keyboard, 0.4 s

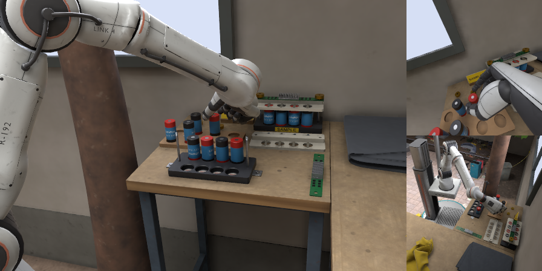R 10 355 997, -54 64 55, 72 1 69, 23, tips 21 35 176, 21 98 178, 9 62 105, -14 57 94, -30 55 85. Base. Camera 438, -3 39 92, 100 7 0

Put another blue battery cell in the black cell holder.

> f9 x1
